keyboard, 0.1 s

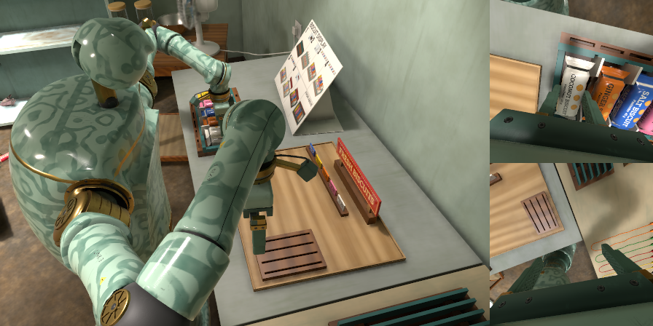R 1 524 436, 0 100 0, 8 0 -100, 110. L -103 760 1043, 0 100 -1, -20 1 98, 41. Base. Camera 838, -2 66 75, 100 3 0

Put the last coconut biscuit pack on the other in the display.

L> z15
